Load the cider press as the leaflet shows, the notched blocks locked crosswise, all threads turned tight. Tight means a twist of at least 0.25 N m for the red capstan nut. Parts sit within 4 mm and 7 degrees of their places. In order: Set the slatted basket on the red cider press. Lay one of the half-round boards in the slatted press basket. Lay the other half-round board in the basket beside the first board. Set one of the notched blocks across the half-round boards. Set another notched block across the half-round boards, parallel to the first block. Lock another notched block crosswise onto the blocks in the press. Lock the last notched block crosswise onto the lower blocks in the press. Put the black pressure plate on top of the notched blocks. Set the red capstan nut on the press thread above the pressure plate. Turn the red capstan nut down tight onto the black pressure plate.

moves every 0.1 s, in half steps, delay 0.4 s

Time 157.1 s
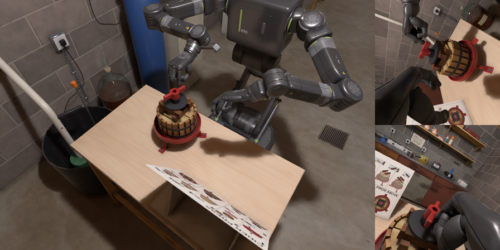C551 R490668433483588456436456436000t521544580i517550625m506544575r490540566l478539560e458642529 L530673397464587465582512444051t515486624i524420625m506420625r490460566l478461560e638659409

R414498516e477500555
R433500556e470502577
R462500581i499503501e472502583
R508500586e480500566
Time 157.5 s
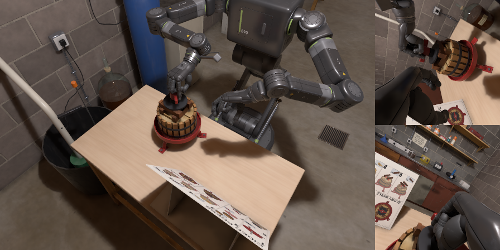C551 R486668418483589457437457436000t521544580i518546624m506544575r490540566l478539560e462642519 L531673397464587466582512444051t515486624i524420625m506420625r490460566l478461560e638659409

R546500573i499502500
R577498538
R586500498
R575500456e528502415
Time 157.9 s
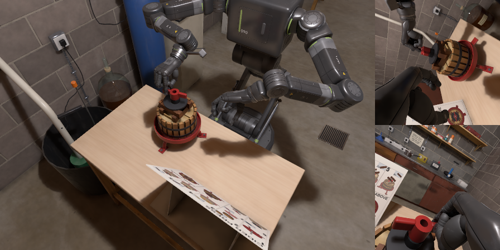C551 R474668429483588457436456436000t521544580i517548625m506544575r490540566l478539560e457642532 L530673397464587466582512444051t515486624i524420625m506420625r490460566l478461560e638659409

R546500427i499503501e532498415
R502498418i499503501e525496439
R464500425e515498466
R429498458e496498510
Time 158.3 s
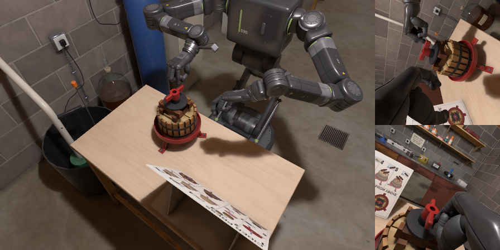C551 R489668434483588456436456436000t521544580i517547624m506544575r490540566l478539560e458643531 L530673397464587465582512444051t515486624i524420625m506420625r490460566l478461560e638659409

R414498494e481498542
R423498530e475500561
R445498549e476500563
R471498551
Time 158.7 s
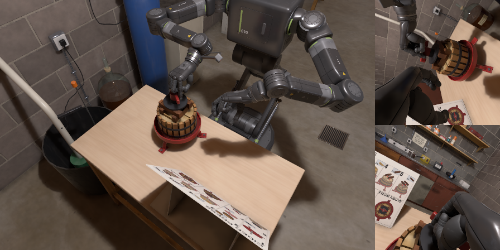C551 R488669419483589457436457436000t521544580i517548624m506544575r490540566l478539560e462643519 L531673397464587466582512444051t515486624i524420625m506420625r490460566l478461560e638659409

R489498544
R501498534
R503498526i500499499
R506500520i500497499
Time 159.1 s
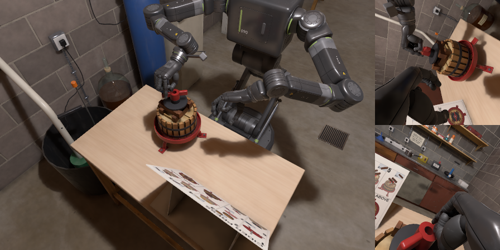C551 R474669424483588457436456436000t521544580i517550625m506544575r490540566l478539560e459642528 L531673397464587465582512444051t515486624i524420625m506420625r490460566l478461560e638659409

R506498518i501495498
R504498516i501494498
R504498514i502490497
Ri501491497
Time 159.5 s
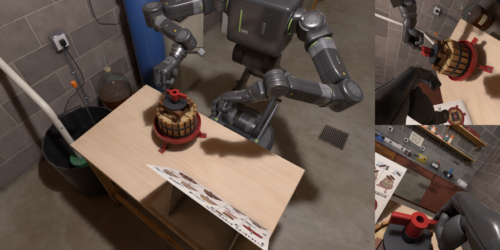C551 R474669430483588456437456436000t521544580i516553626m506544575r490540566l478539560e457642535 L531673397464587466582512444051t515486624i524420625m506420625r490460566l478461560e638659409

Ri501490497
Ri501488496
Ri502487496
Ri502488496
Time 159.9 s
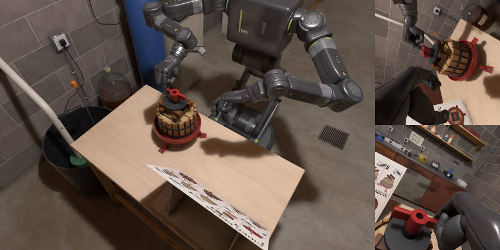C551 R474669431483588457436456436000t521544580i517555626m506544575r490540566l478539560e456643536 L531673397464587466582512444051t515486624i524420625m506420625r490460566l478461560e638659409

hold
Ri502489496
hold
R504500502
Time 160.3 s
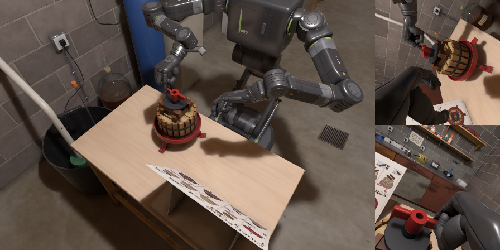C551 R474669431483588457436456436000t521544580i516553626m506544575r490540566l478539560e456643536 L531673397464587466582512444051t515486624i524420625m506420625r490460566l478461560e638659409

R502498492i502489496
R500488486
R500474486i501493497
R502452492i501493497e500472490
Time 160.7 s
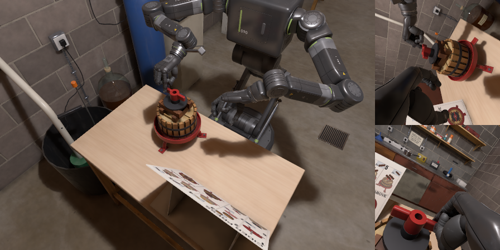C551 R474668431483588456436456437000t521544580i517550625m506544575r490540566l478539560e456642536 L530673397464587466582512444051t515486624i524420625m506420625r490460566l478461560e638659409

R504430504e498460498
R509418524t500501500i500501500
R519418546
R523428561i499502501
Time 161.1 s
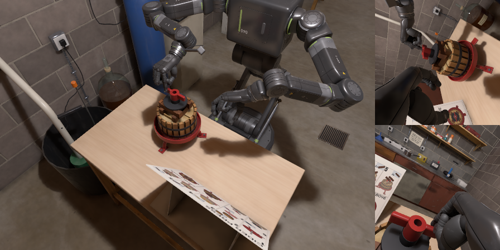C551 R473665429483589457436457436000t521543580i518543623m506544575r490540566l478539560e457642534 L531673397464587465582512444051t515486624i524420625m506420625r490460566l478461560e638659409

R523438561i499502501
R521448551
R515462536i500502501
R509478522i500503501e498484514
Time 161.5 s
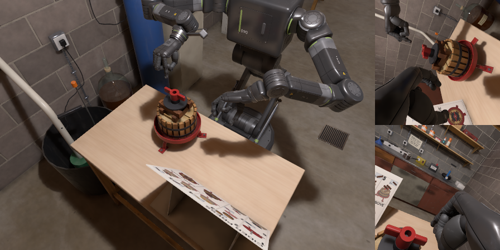C551 R476650435483588456436456436000t521543581i518543623m506544575r490540566l478539560e456634536 L531673397464587466582512444051t515486624i524420625m506420625r490460566l478461560e638659409

R504490512
hold
hold
hold
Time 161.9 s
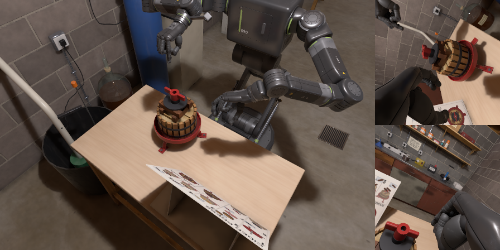C551 R479641444483588456436456436000t521544580i518546624m506544575r490540566l478539560e455629541 L531673397464587465582512444051t515486624i524420625m506420625r490460566l478461560e638659409

hold
hold
hold
hold
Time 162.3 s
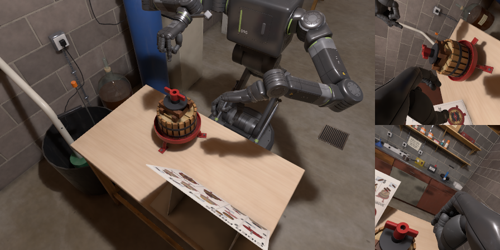C551 R480640444483588457436456436000t521544580i518547624m506544575r490540566l478539560e455628542 L530673397464587465582512444051t515486624i524420625m506420625r490460566l478461560e638659409

hold
hold
hold
hold
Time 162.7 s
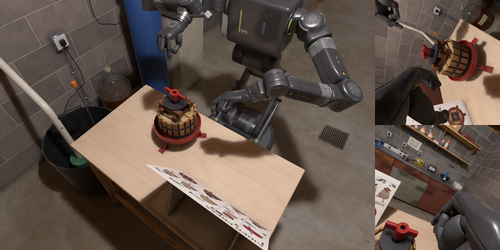C551 R480640444483588457436456436000t521544580i518547624m506544575r490540566l478539560e455628542 L530673397464587465582512444051t515486624i524420625m506420625r490460566l478461560e638659409

hold
hold
hold
hold
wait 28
done
